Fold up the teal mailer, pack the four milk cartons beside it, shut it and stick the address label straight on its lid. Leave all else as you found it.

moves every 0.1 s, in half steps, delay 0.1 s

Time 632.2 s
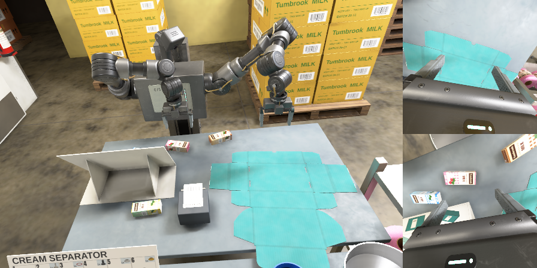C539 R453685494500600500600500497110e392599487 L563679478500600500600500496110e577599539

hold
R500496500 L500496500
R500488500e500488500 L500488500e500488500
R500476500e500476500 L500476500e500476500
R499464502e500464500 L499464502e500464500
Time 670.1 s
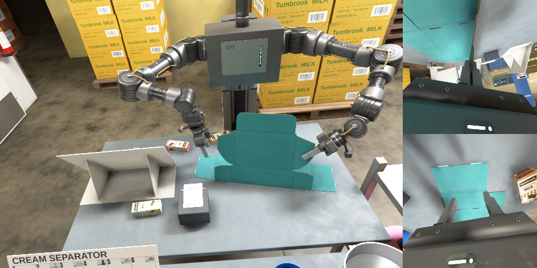C539 R485705469521598498505500600060e414619482 L582690433421562500475468409002e665618486

L497498446549476498500
L496502440553480496500
L494504439552486493500
L496510440549492494500
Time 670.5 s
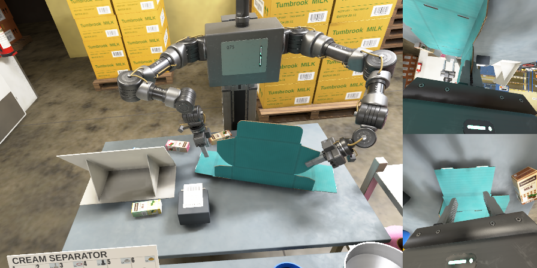C539 R485705469521598498505501600060e414619482 L581688421421560512487503401002e650619475

L495514445543496492500
L497514460532498492500
L499512476519498493500
L502508489508498498500
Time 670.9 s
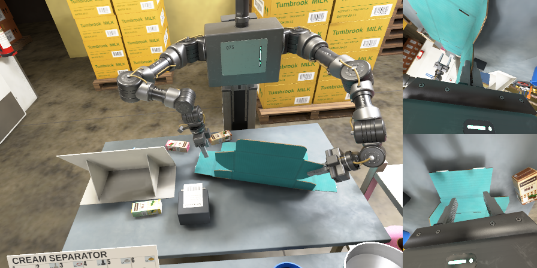C539 R484705469521598499505500600060e414619482 L580690412424560526489527404002e627622465

hold
hold
hold
hold
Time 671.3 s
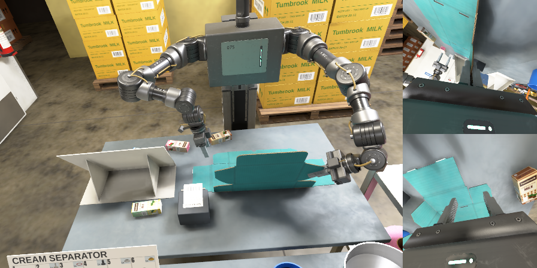C539 R485705469521598499505500600060e414619482 L581690413424559526489527404002e626623465

hold
L499498502
L501494503
hold
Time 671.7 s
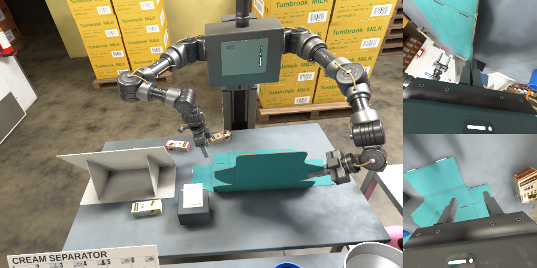C539 R485705469521598499505500600060e414619482 L581689413424559526489527404002e626622465

L499498502
hold
hold
L500500500500500500533
hold
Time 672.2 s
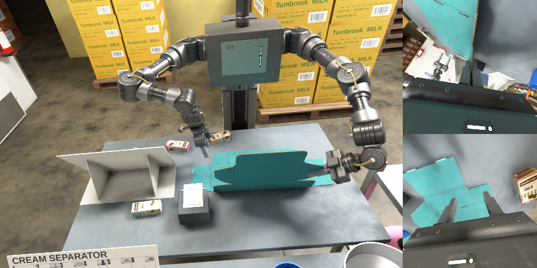C539 R485705469521598499505500600060e414619482 L580689413424559526489527404002e626622465

hold
hold
hold
hold
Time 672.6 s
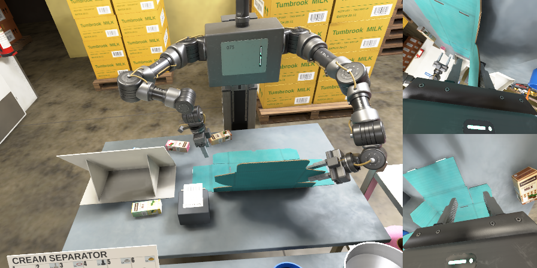C539 R485705469521598499505500600060e414619482 L580689413424559526489527404035e626622465

R508500495 L507496500
R541506481 L530480494
R572512466500504500500e574504452 L556462484
R589514458 L576452478
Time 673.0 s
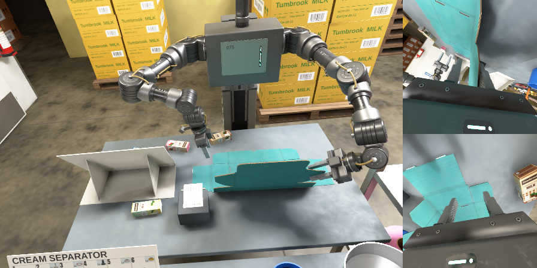C539 R492706465521598499506500600060e421620476 L586685411424559525489527404035e627621465

R590512456500504500500 L584450485500500500495
R585512460500504500500 L570460521498500496500e550452515
R581512460500504500497 L552474563493500493490e594422535
R580518457498504499500 L533486600490502489500e625430557
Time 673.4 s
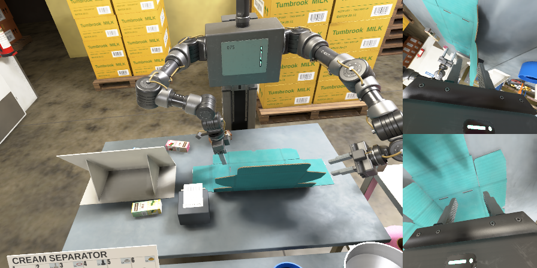C539 R511709456520598499509499600060e440622468 L601677414425562523491525404025e637612469

R581524452498504499490 L514502621489504483494e641476580
R573534447 L488520618485506476500e631528585
R562540445 L466532604477508469493e601540573
R538528460 L449538593473508464500
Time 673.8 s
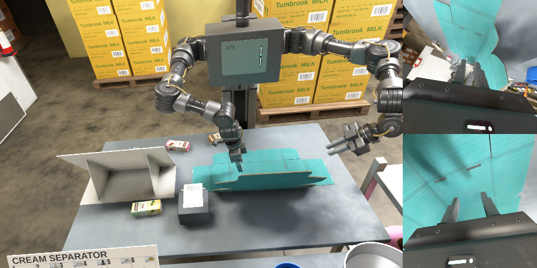C539 R527716445520598498511499599050e458627464 L600681438437575517491515402012e664613485

R513512484 L436544592475506462497
L431544591479504463500
L432544590484504466500
R498500499 L431546591490504467500
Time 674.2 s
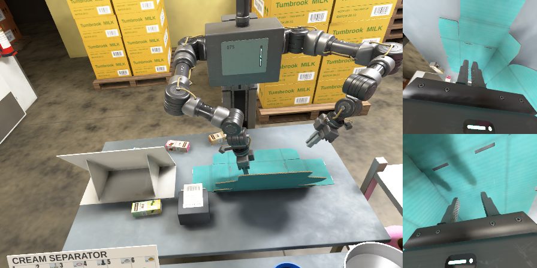C539 R528717443521598498511500599050e460628464 L586690457460592506490502401009e664616486

L433546592496502469500
Re500502500 L432542590499502468500e391502425
L430542590499502468491e358486417
Re500502500 L430542590501500469500e330480423
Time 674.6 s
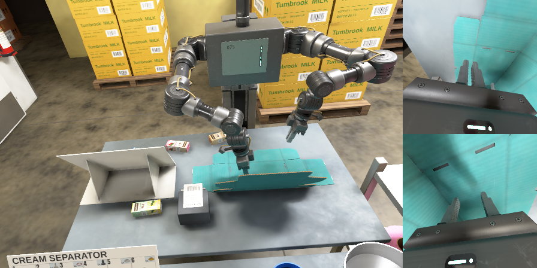C539 R529717443521598498511500599050e460628464 L574699475479598504489502401009e642616471

Re500500500 L432544590500500471500e309480438
L443558570500500478500e333510460
L456572545500500486500
L473560523
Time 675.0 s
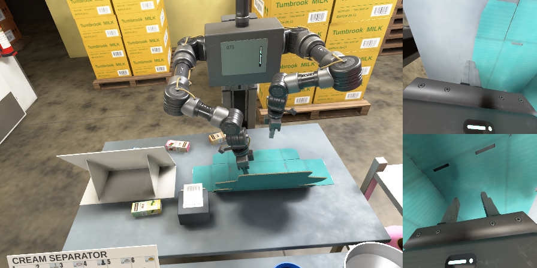C539 R528717443521598498511500599050e460629464 L559712492499600503489503401000e608619462

L486534510502500497500
L494516506501500498500
hold
hold
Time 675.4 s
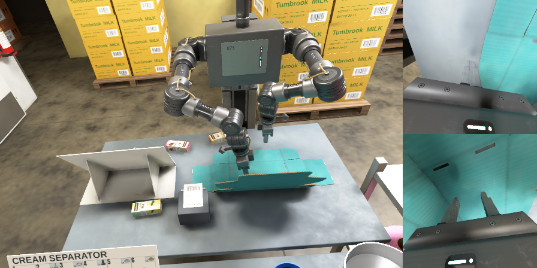C539 R528717443521598498511500599050e460628464 L557717493501600504489504401000e604623462

hold
R495514478500488500500
R488528459500478500500 L500502500
R489532469500484500500 L491510496500496500500
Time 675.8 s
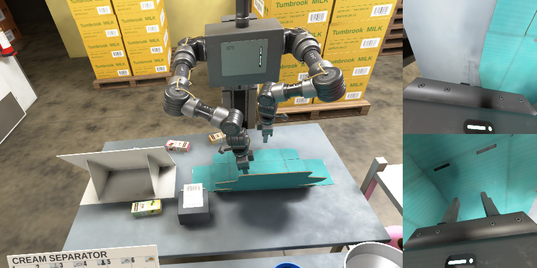C539 R528719440521598499505500600050e462629464 L557717493500600504489504401000e604623462

R495526490e509510501 L480520494500492500500
R500524500e509508501 L474524495500492500500
R502522501 L472524496500492500500
R502524501 L474526493500490500500
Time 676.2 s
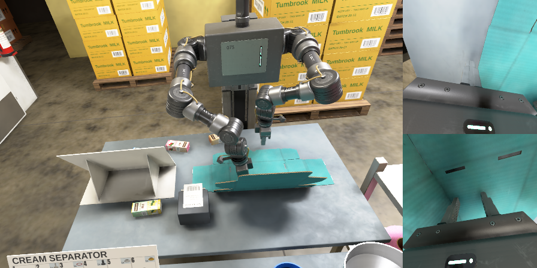C539 R526723437521598500501500600049e463630464 L553721492500600504494504400000e600628462

R502528501 L478526490500490500500
L487516491
L495506492
L499504480
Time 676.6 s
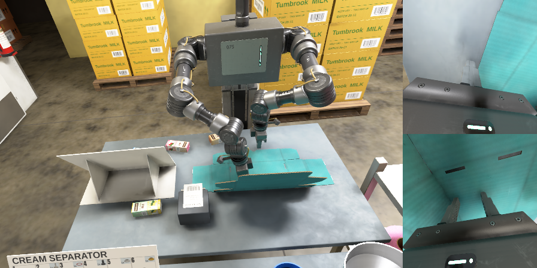C539 R526724437521598500501500600049e464631464 L549725491501600504499504400000e597630463

L499502468
R502528501 L500502471
hold
L501492487
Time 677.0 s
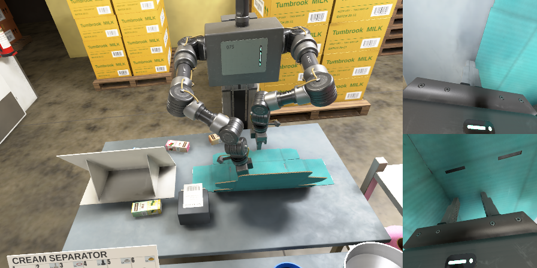C539 R526724437521598500501500600049e464631464 L549724489500600505499505400000e598630463

L501482484
L499472483498500503500
L499466480497500505500
L498460477497500508500
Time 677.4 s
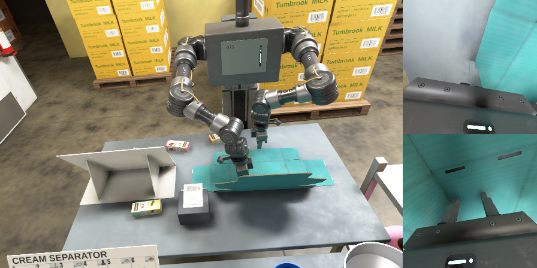C539 R527723437521598499501500600049e464631464 L549720488499600505499505400000e600626462

L499458473497498508500
L500456464496498509500
L498458458493500510500
L499462450492500512500e535462501
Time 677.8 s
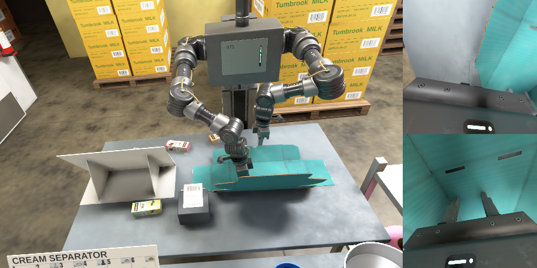C539 R527723437521598499501500600049e464631464 L549712484494600504500504400000e607619462

L498468444493500510500
L500478438488500507500
L500488433483500504500
L500502433483500501500
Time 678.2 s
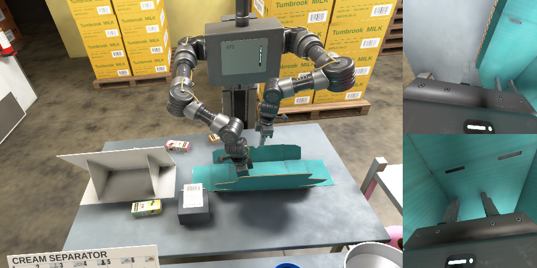C539 R527724437521598499501500600049e464631464 L549705474488599498499497400000e612614462

L501514436483500501500
L501524443483500501500
L502530449483498501500
L502534453486498500500
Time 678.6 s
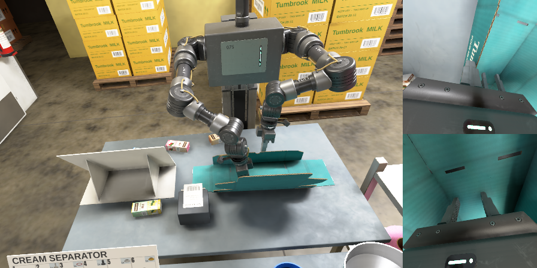C539 R527723437521598499501500600049e464631464 L549708461488598484500484401000e612616462

L502536461491500499500
L502536468496502500500
L501534472
R501524503 L502524482
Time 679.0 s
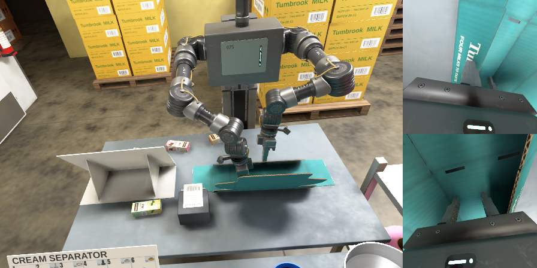C539 R527723437521598499501500600049e464631464 L549714455488597479499479402000e612621462

R501522503
R502520504
L502508497
L506478520504500500500e507472497
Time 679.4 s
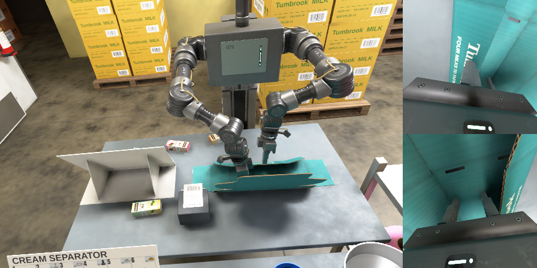C539 R527723437521598499501500600049e464631464 L549715454488597479499479402000e612621462

L514446548511500502500
L535430561515500503500
L552432560516500505500
L566448557515500507500
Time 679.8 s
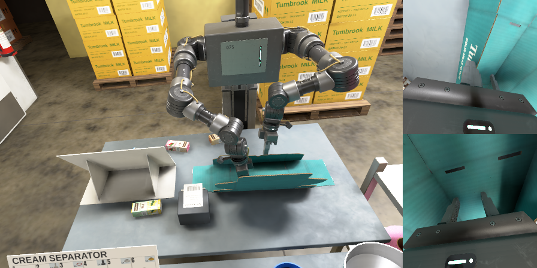C539 R527723437521598500501500600049e464631464 L555702466485598488500487401000e620611464

L576464556515502507500
L585484553510502507500
L590506549506500506500
L585532541498500506500
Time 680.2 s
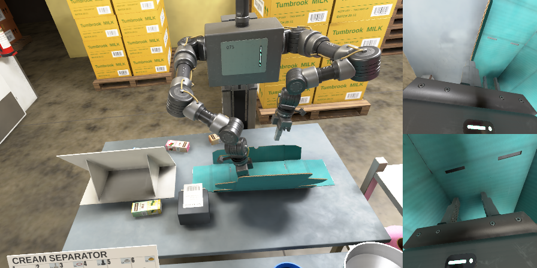C539 R527723437521598500501500600049e463630464 L570697476481598494499493400000e642610471

L576550530491502506500e592550553
L562562519486502507500e580562557
L547564509484502506500
L529550502488500504500
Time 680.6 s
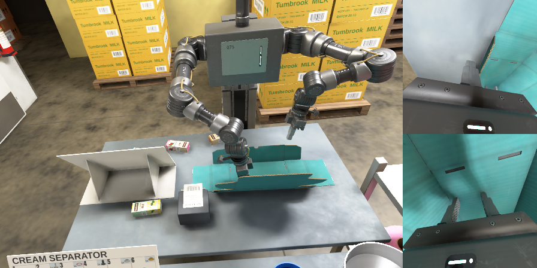C539 R527723437521598500501500600049e463630464 L585709482475596485499484401000e660623482

L517530499492500502500
L506512499
L501504498
hold
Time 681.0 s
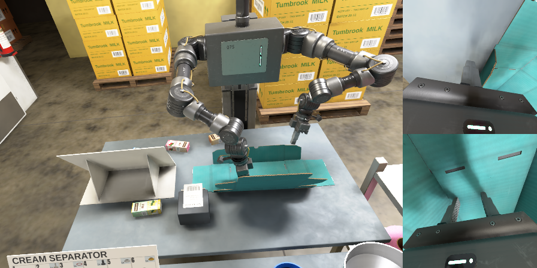C539 R527723437521598500501500600049e464630464 L587713482474595481499481402000e663627486

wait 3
L499502497
hold
L500502496
hold
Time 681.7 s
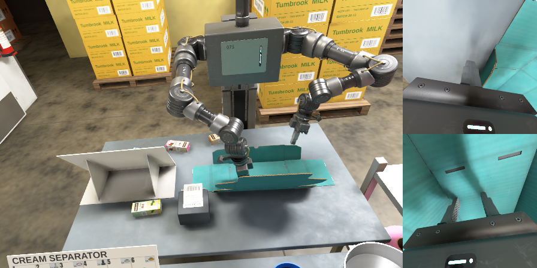C539 R527723437521598500501500600049e464630464 L588713482474595482499481402000e664627486

L499502497
L502506494
L510526473494500501500
L520546451487502501500
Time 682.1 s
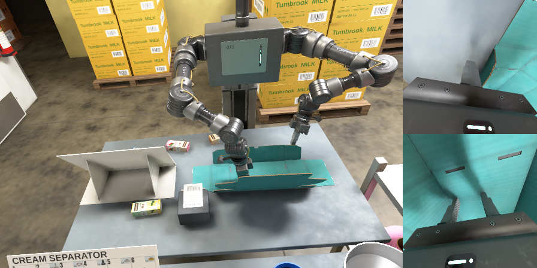C539 R527723437521598500501500600049e464630464 L588715480474595480499479402000e665629488

L519538438
L510516433500500500500
L495492435507500500500
L482480436513500499500
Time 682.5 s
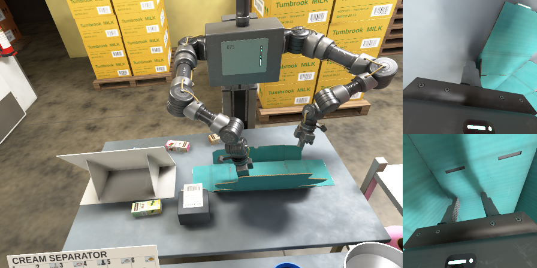C539 R527723437521598500501500600049e464630464 L590719467474594479498478403000e666631489

L469476444514500500500e454466453
L459476452516500501500
L450482463517500499500
L441488474517500499500
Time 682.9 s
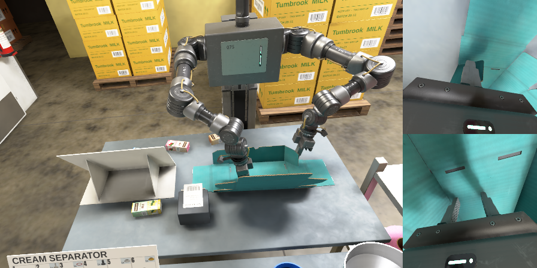C539 R527723437521598500501500600049e464630464 L580714457474596492498491400000e655626479

L435494486516500498500
L433500500514500500500
L436508518509500501500
L444512528504500500500
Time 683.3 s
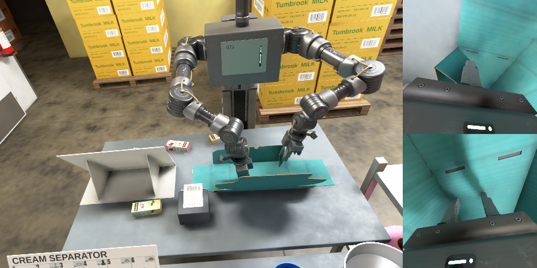C539 R527723437521598500501500600049e464630464 L568714458474597500498499400000e641626471

L468510520
L497504505
L545498496501498503500
L588496493501500506500e587484542
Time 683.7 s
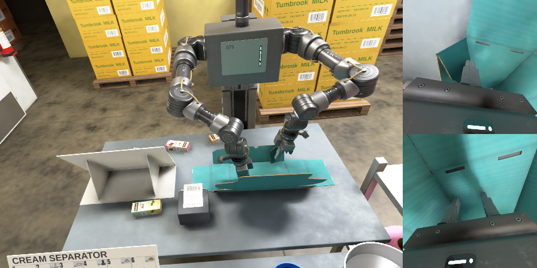C539 R527723437521598500501500600049e464630464 L567715460474597500498500400000e642627471

L609498494502500508500
L606504490501500513500
L592510469500500514500
L576512442500500514500
